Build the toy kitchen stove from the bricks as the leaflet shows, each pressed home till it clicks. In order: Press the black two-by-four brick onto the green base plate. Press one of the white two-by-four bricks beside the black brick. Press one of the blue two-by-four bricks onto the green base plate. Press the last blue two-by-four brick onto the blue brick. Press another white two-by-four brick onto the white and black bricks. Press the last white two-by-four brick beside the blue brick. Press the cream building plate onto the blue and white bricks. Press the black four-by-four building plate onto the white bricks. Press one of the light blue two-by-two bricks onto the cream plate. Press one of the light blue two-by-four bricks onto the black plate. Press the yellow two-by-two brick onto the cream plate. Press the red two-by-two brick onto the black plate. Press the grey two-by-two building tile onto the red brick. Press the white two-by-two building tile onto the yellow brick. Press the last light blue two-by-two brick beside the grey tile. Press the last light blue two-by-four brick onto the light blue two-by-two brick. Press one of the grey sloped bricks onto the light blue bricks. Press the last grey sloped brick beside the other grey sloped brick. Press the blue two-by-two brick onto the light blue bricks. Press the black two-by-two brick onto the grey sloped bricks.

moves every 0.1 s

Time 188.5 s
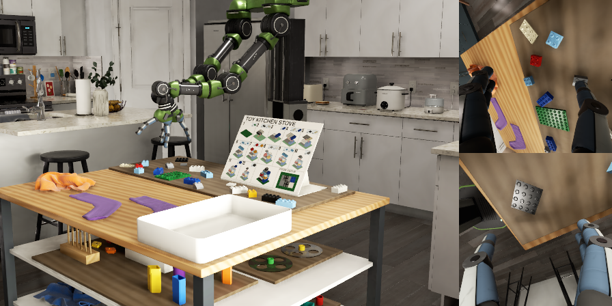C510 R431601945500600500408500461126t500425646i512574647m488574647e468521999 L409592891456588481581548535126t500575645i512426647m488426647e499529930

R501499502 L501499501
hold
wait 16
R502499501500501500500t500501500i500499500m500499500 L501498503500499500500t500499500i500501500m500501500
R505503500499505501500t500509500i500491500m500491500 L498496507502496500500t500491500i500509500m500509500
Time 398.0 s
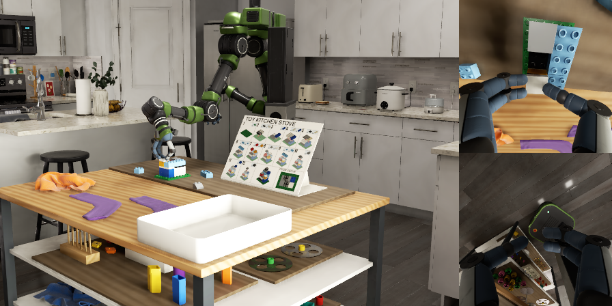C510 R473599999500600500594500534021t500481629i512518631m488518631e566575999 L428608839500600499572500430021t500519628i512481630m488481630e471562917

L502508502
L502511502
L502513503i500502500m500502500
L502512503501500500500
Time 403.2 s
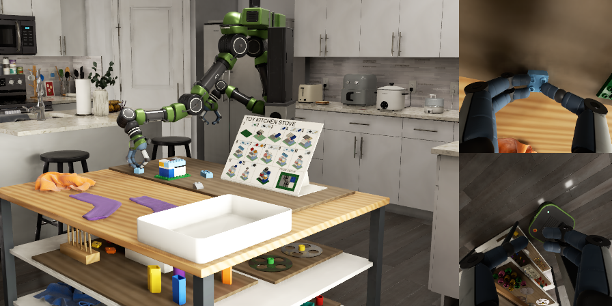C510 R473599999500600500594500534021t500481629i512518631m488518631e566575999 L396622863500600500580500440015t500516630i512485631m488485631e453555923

L502493501t500493496i500505498
L501489500
L501485500
L501479500
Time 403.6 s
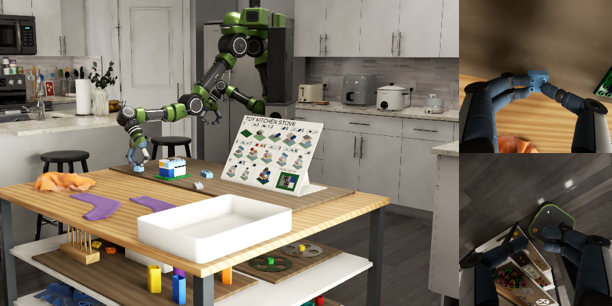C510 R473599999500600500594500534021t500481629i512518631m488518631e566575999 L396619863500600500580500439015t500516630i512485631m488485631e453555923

L504473500
L514467495500502501500
L529464489499505501500
L545465483499507501500
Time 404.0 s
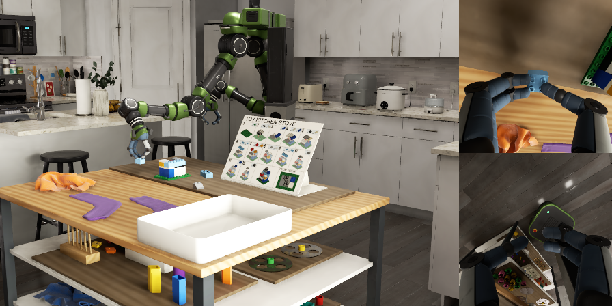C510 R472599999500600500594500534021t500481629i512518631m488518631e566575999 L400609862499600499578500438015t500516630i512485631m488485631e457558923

L557466479498508500500t500492496i500506498
L562466479499508500500t500491495i500506497m500507496
L564467480499507500500i500507497m500508496
L566475480500504499500
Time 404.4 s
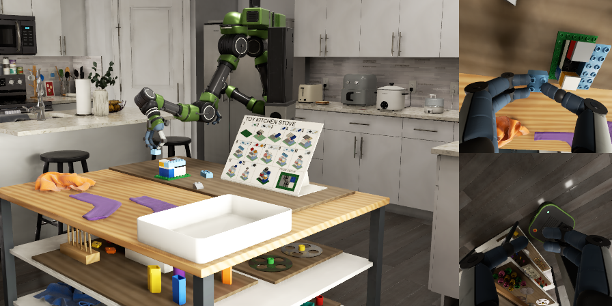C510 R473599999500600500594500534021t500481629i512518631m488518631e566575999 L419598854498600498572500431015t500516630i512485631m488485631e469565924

L567486480501502499500
L560500481502500499500
L549509485502499499500i500506497m500507496
L532511490t500493496i500505498m500506497
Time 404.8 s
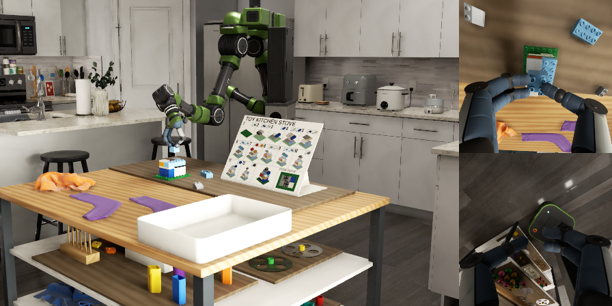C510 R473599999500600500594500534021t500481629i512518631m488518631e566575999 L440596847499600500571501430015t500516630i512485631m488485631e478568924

L519509495
L509504498
hold
hold
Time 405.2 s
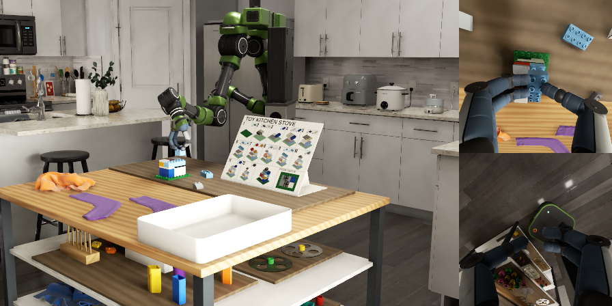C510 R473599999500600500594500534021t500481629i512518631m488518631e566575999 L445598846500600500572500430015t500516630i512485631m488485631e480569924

hold
L501505500500501499500
L501510499500502498500
L500513500
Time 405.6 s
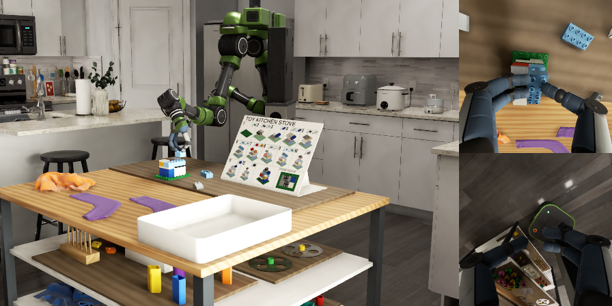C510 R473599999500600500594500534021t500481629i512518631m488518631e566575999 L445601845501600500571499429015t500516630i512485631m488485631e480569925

L500511501
L500507501
L500503501
L500502502
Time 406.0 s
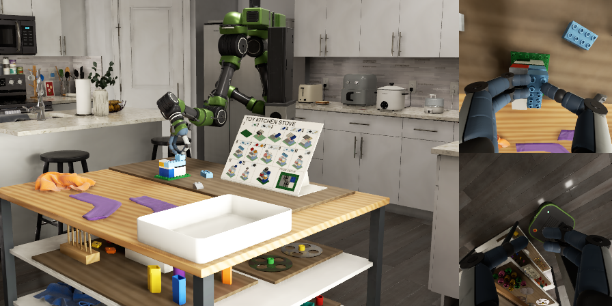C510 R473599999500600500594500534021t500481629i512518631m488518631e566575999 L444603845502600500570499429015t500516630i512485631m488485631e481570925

L501503502
L501505501
L501506501
L502508502t500492496m500507496
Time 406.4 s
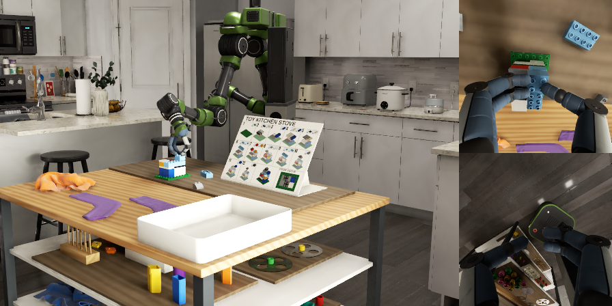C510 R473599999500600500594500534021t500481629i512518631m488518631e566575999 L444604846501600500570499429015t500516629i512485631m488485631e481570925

L502510502501500500500t500491496i500506498
L502510502t500490495m500508496
L502510503i500507497
hold
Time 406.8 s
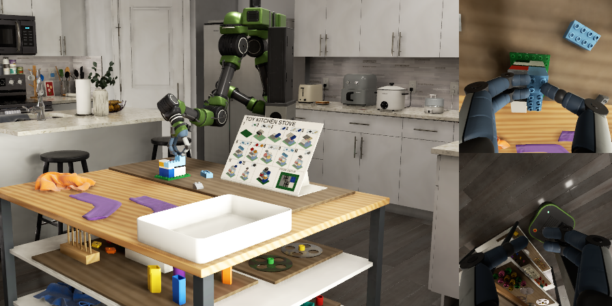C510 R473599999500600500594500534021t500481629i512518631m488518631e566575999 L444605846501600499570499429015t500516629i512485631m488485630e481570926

Lm500507498
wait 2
L501506502t500495498i500504498m500504499
L501502501t500501500i500501500m500501500
L501500501t500502500i500498500m500499500
L501497500t500502500m500497500
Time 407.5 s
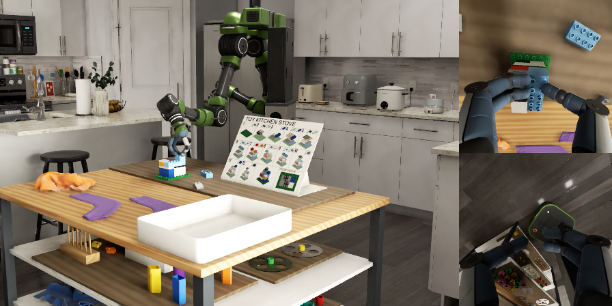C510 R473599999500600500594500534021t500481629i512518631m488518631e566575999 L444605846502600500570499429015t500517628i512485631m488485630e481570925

L501494500
L501490500m500498500
L501483501i500498500
L502477501499501500500t500500501i500499500
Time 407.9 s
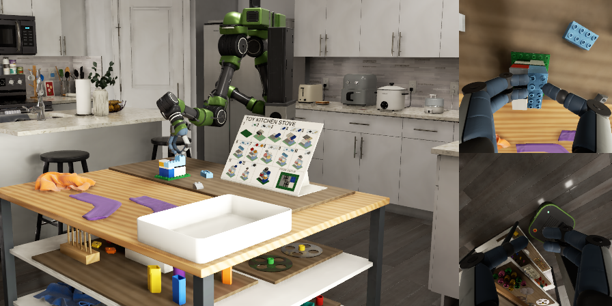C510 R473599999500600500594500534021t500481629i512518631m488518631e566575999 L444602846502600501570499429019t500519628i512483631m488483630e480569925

L507477500493505499500m500500501
L513480500486511498500t500500501
L520487499479516496500
L524491498474518495500
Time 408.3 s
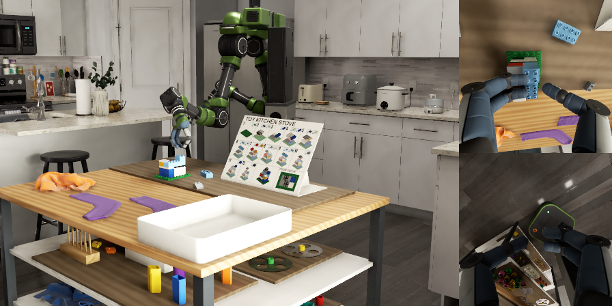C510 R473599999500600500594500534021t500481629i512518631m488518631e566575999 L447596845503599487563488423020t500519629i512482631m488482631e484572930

L527494496472519493500
L528495495471519492500
L528498493472520490500
L527501492472520489500
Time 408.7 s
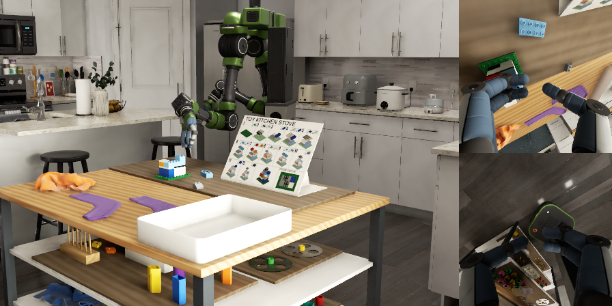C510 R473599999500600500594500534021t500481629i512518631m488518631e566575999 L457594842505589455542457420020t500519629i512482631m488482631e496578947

L524506492473521489500
L521510492474522489500
L516512494476524489500
L512512495477525490500
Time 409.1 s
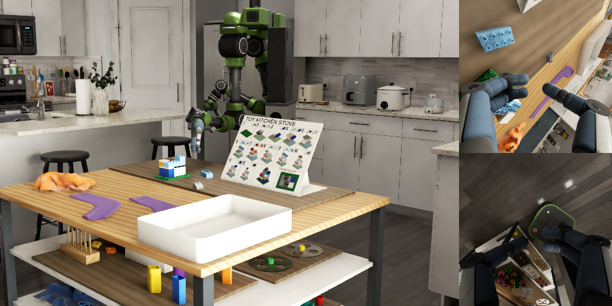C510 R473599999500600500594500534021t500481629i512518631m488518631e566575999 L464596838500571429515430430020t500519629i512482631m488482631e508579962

L506511498482526490500
L501513501488526490500
L499514503495523490500
L500513503499520491500
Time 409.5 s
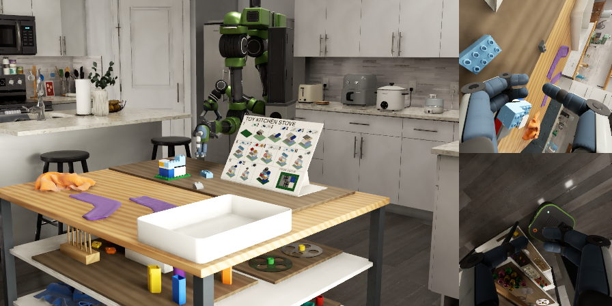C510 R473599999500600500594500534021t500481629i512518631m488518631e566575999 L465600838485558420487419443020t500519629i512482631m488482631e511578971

L501509502501517491500
L500505500501517491500
L499502499501518490500
L498501499503520489500
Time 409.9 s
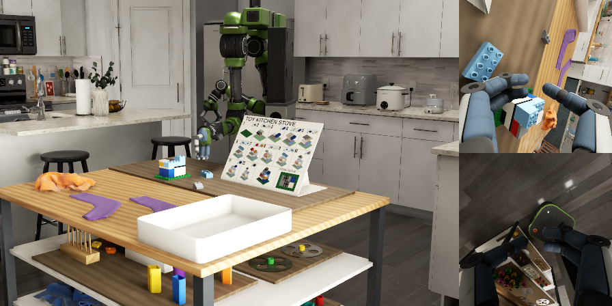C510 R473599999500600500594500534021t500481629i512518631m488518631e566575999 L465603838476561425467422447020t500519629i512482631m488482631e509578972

L502507501509519486500
L506515503516517483500
L509516505521516480500
L509513506523516479500
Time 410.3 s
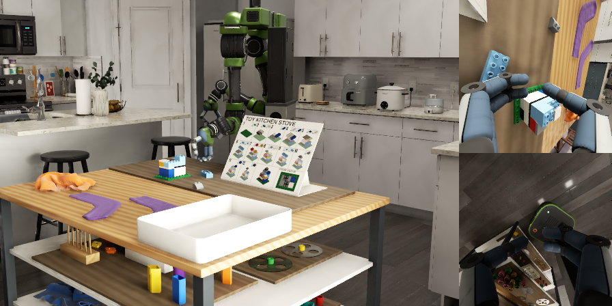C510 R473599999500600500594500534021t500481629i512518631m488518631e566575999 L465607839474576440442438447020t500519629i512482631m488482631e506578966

L508507506524516479500
L509504507525515479500
L511502507526515480500
L513502507527514482500
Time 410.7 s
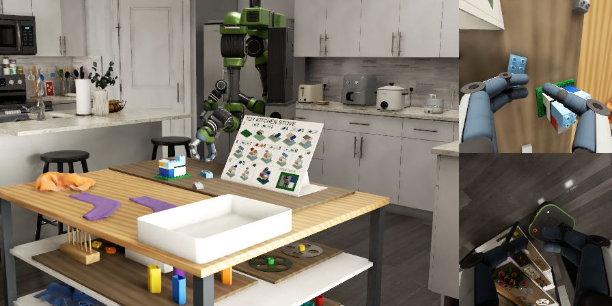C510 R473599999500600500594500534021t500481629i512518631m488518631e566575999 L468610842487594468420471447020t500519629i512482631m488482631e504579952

L514502505526513486500
L513502504522511490500
L511502503516508494500
L507501502510505496500
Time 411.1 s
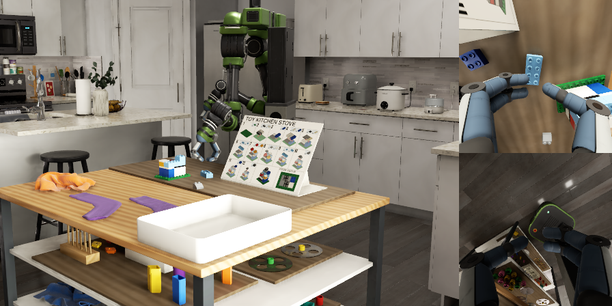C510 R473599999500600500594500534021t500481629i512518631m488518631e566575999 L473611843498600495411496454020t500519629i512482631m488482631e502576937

L504500502
L502499501502501499500
L501499501
hold
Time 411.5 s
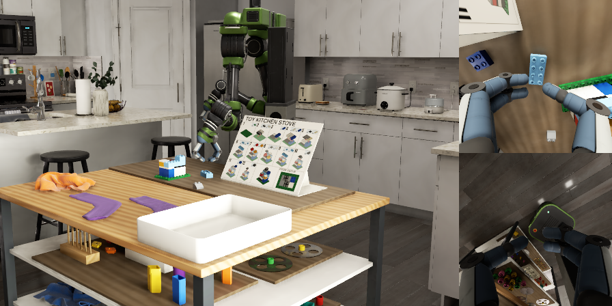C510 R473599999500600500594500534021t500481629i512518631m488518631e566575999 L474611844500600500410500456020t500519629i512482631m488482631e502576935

hold
hold
L500510501
L500519500
L500525500
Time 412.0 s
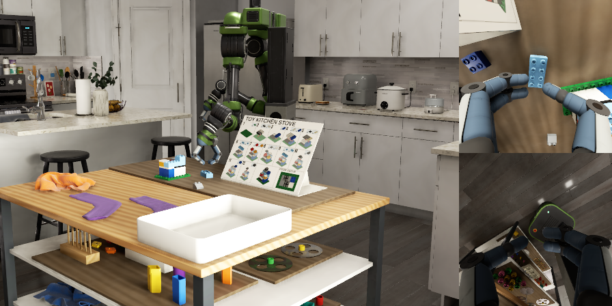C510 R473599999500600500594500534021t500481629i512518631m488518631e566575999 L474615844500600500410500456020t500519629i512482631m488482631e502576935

L501524500500500501500
L501519501
L501513501
L500507501
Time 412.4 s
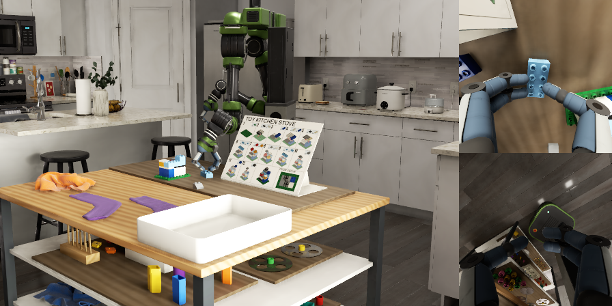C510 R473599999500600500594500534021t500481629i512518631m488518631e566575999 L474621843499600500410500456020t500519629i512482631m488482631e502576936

L501503501
L501501501
hold
hold
Lt500495500i500505500m500505500
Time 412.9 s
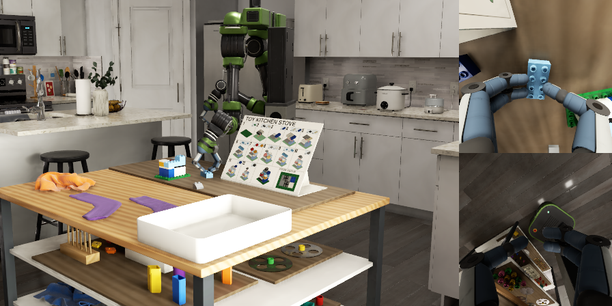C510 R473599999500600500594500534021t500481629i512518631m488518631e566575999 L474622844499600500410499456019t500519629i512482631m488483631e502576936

hold
Lt500495500i500505500m500505500
Lt500499499i500501499m500501499
Lt500496497i500503498m500503498
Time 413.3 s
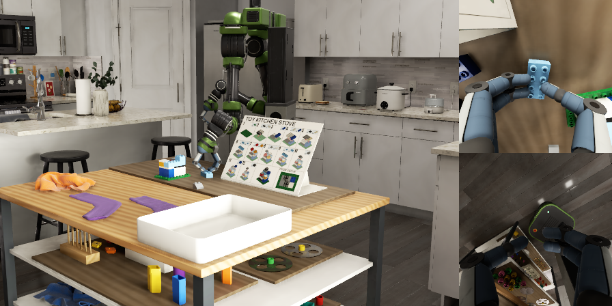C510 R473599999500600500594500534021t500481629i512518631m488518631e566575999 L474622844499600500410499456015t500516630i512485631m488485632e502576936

Lt500493495i500505496m500506496
Lt500491495i500506497m500507496
hold
Lt500494497i500504498m500505498
hold
hold
Lm500505497
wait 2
L500496501
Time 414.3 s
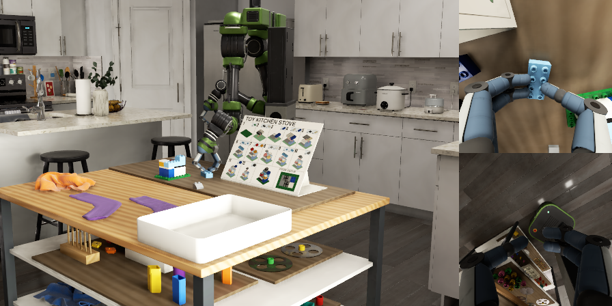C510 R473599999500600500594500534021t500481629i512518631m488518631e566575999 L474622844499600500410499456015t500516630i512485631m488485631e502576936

L500493501
L500489501
L501486500
L501479500
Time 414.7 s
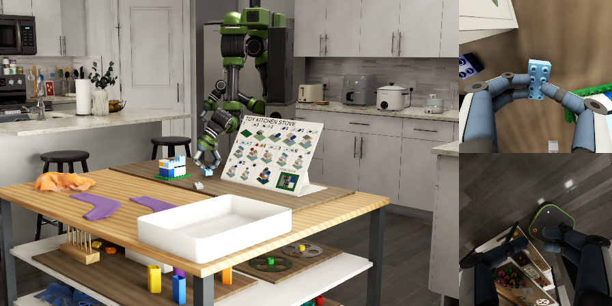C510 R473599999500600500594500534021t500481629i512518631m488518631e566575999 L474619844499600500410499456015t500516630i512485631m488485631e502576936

L501475500
L501479501
hold
hold
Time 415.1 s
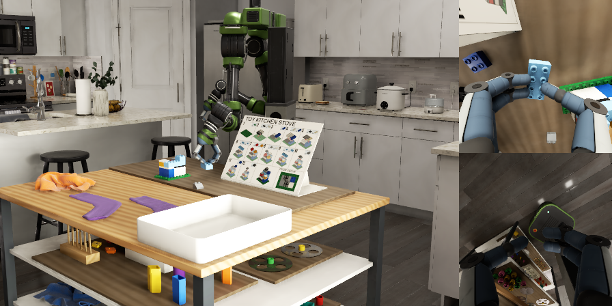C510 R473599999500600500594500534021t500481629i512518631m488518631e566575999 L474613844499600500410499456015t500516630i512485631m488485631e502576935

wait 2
R501498501 L500498501
R501493501e500494500 L500493501e500494500
R500486501e500486500 L500485501e500486500
R500477501e499478500 L501476500e500478499
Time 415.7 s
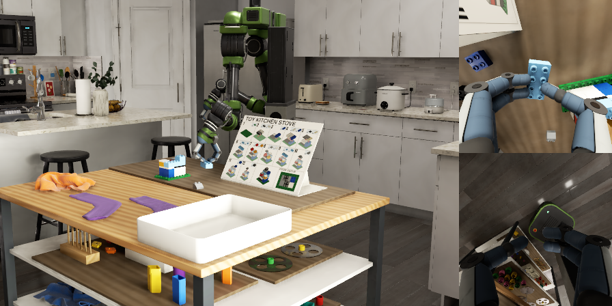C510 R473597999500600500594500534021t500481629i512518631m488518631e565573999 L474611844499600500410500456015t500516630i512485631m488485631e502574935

R501471501e498475501 L501469500e500474499
R501469501e498474501 L501468501e500473499
R501470501e499474501 L501469501e500473499
R501473501e499474500 L501472501e500473500
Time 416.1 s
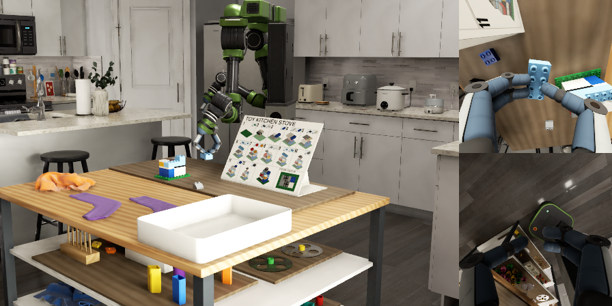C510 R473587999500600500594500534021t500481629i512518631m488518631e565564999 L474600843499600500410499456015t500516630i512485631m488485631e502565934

R501474501e500474500 L500473501e500474500
R501474501e500474500 L500473501e500474500
R501475501e500474500 L500474501e500474500
R500474501e500474500 L501474501e500474500
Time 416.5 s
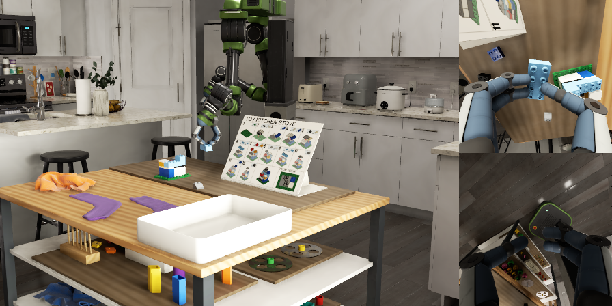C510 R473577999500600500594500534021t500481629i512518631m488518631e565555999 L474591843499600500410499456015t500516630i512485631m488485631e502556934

R500475501e500474500 L501474501e500474500
R500475501e501474500 L501475501e500474500
R501480501e503473499 L501479501e500474501
R501487501e503479499 L501486501e500480501
